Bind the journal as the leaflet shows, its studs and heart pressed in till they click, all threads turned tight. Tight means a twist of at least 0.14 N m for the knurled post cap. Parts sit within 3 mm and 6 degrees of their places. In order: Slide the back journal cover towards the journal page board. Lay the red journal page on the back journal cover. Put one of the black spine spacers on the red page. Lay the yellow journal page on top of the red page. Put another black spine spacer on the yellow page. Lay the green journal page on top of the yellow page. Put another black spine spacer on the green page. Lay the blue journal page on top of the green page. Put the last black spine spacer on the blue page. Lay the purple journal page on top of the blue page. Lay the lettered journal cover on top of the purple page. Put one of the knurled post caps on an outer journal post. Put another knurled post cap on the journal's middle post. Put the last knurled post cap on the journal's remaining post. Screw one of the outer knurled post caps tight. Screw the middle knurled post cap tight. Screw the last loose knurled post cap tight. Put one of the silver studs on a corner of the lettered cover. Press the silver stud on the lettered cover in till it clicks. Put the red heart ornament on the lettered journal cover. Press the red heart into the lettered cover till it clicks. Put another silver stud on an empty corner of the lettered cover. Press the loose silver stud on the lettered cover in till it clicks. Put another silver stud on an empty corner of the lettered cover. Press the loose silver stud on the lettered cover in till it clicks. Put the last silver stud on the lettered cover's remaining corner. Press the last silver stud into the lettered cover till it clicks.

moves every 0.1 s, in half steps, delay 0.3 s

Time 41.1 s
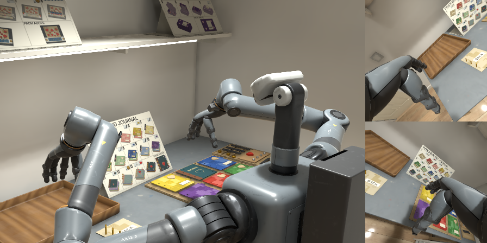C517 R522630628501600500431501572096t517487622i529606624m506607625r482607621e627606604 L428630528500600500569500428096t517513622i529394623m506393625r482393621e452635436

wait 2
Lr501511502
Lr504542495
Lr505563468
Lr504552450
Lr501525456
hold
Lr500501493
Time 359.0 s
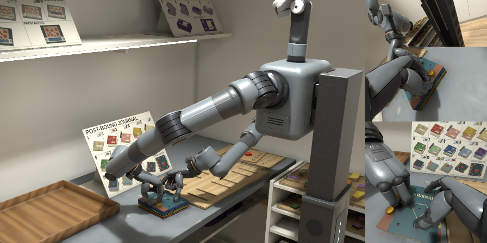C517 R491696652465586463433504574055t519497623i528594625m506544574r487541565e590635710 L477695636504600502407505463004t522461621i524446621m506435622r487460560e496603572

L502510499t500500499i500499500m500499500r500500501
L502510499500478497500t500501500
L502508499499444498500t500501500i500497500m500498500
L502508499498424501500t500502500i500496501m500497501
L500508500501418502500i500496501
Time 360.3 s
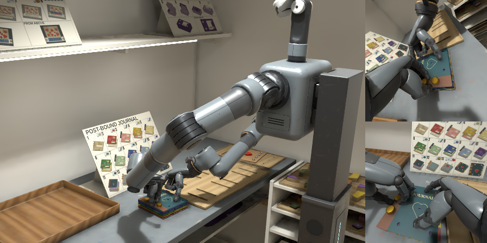C517 R491696652465586463433504574055t519498623i528594625m506544574r487541565e590634710 L479695636501600505472505404015t519467622i525440622m506431623r487459560e505598551

L494512505499534498500t501480492i500506498m500509497
L491510512500582497500t503469485i499512495m500515494
L490508513500612497500r500500497
L491506512502618499500t503472487i499512496m500511496
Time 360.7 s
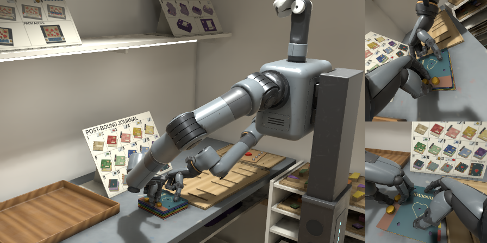C517 R491696652465586463433504574054t519498623i528594625m506544574r487541565e590634710 L478695636502600505464505407012t517465622i525439623m506433623r487459562e504599552

L494506512502620499500t499488496i500505499m500504499r500500499
L497504512500618500500t497502500i500499500m500499500r500500502
L498502511500550500500t496503500i500497500m500498500
L499502506500458500500t495502500i500497500m500496501
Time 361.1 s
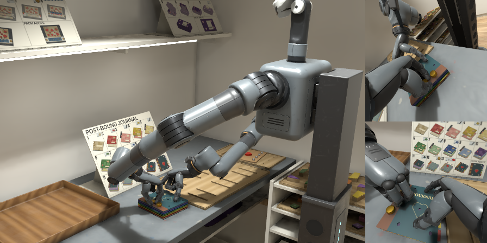C517 R491696652465586464433504574055t519498623i528594625m506544574r487541565e590634710 L477695636505600502406506465007t522462622i525442622m506436622r487459560e496604574

L503502500500400500500t495500499e521490409
L500502497500384500500m500499500
L499504498500380500500i500499500m500501500
R498516501 L501506502501380502500t498504501i500494502m500498502r500500505
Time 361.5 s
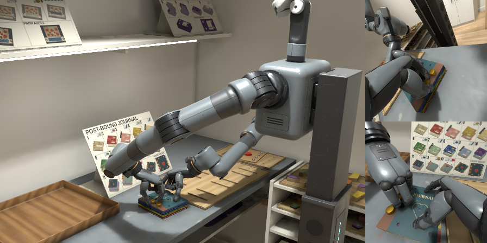C517 R491696653464586464433504574055t519497623i528594625m506544574r487541565e590635710 L477695638505600501407505465016t520468622i525438622m506434623r487459562e495604577

L501508502500382503500m500501502
L500508500498384501500t500504501i501493502m500501502
L498510497500450500500m500503501
L495512496502544499500m500504501
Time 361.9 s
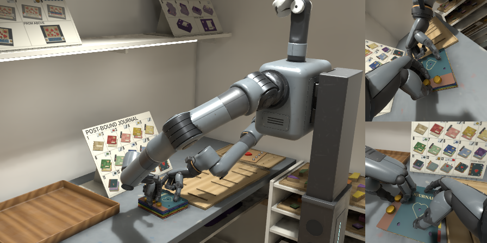C517 R491696653465586464433504574055t519497623i528594625m506544574r487541565e590634710 L478695638501600504479505402020t516471623i525436623m506433623r487460565e504598551

L493512498502602499500
L496510495500618497500t501498500m500499500
L496510495499620498500t502483496i499507499m500504498r500500498
L498510497499622498500t503472491i499513497m500509496r500500497
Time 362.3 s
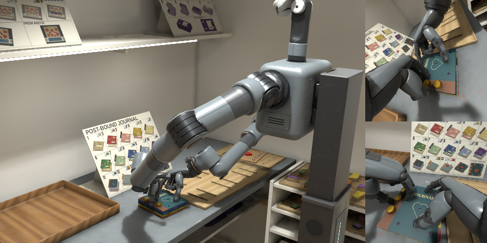C517 R491696653465586463433504574055t519497623i528594625m506544574r487541565e590634710 L478695638501600506468506406023t517474623i526430624m506438624r487459567e504600553

L496508498497622500500t502480493i499511498m500508497r500500498
L497506500497620500500t500494498i500502500m500499500r500501500
R501516502 L500504500497552500500t498506501i500494502m500493501r500500502
L501504502497458500500t495509501i501493502m500492501r500500502
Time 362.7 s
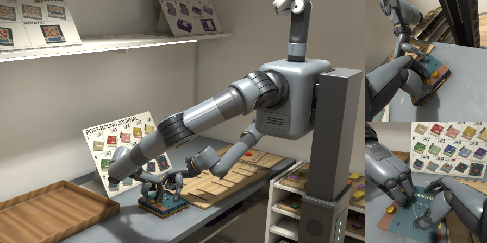C517 R491696653465586464433504574055t519497623i528594625m506544574r487541565e590634710 L477695638505600504411506455012t518466622i525437623m506440623r487459564e498604568

L503504498500400500500t494510501i501492502m500492502
R500516500 L501504494500384500500i501493502m500494502r500500501
L500506497500382500500t499502500i501493501m500496501
L500510500498380501500t501497500i500498500m500499500
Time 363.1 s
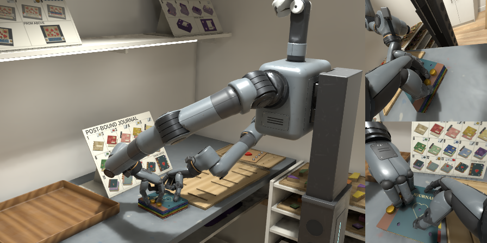C517 R491696653465586463433504574055t519497623i528594625m506544574r487541565e590634710 L478695638505600502411505454025t517474623i525434624m506432624r487460566e497604571

L500512500498380501500t501493500i500505500m500505500
L499514498498382501500t501495500i500504500m500507500
L496512495501450502500t500496500i500504500m500504500
L496514495500546500500t502501500i500504500
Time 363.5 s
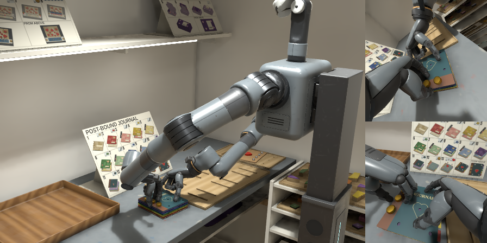C517 R491696652465586463433504574055t519498623i528595625m506544574r487541565e590634710 L478694639502600505479505402026t517474623i525432624m506430624r487460567e505599551

L493512498499602498500t503490498i500504499m500504499r500500499
L495512496500618497500t503476492i499511497m500510496r500500497
L496512495499622498500t504465485i499517494m500516493
L496510498500622500500t504466484i499516494m500514493r500500497
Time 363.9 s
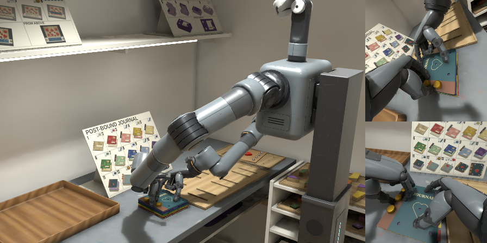C517 R491696652465586463433504574055t519498623i528595625m506544574r487541565e590634710 L478694639502600505468506405020t517472623i525436624m506435624r487460567e504601553

L498508501500622500500t503473489i499511496m500509496r500500499
L498508501497620500500t501489496i500502499m500501499r500500501
L498506501497550500500t497505501i501494501m500493502r500500503
L500504500497458500500t495509501i501491502m500492502r500500503e505496466
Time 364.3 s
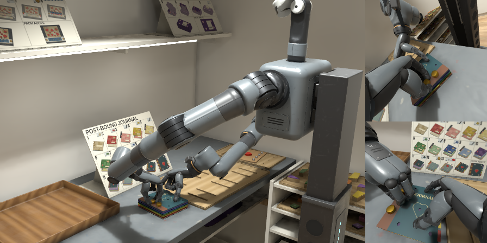C517 R491696653465586463433504574055t519497623i528594625m506544574r487541565e590634710 L477695638505600503406506466010t520466622i525440623m506440622r487460563e496605574

L503504498500402500500t493511501i501490502m500491502
L502506496500384500500t496509501i501491502m500493502
L500508497498380501500t499503500i501493501
L500510500500380503500t501497500i500496501
